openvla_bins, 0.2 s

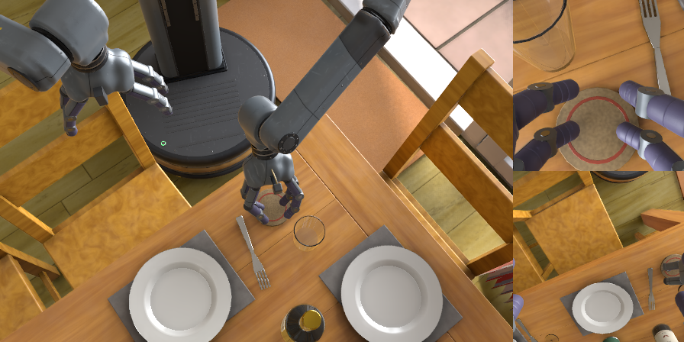R -254 -114 984, -1 33 94, 97 -22 8, 151, tips 22 -87 176, 22 87 176, -22 87 176, -22 -87 176. L 41 91 1284, 12 74 66, -97 23 -8, 36, tips 22 28 176, 22 -28 176, -22 -28 176, -22 28 176. Camera 1282, 1 -33 -94

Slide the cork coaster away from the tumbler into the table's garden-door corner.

128 128 128 128 128 128 255 128 128 128 128 128 128 128 128 128 128 128 128 128 129 132 128 128 128 62 128 128 128 128 128 128 128 128 128 128 128 128
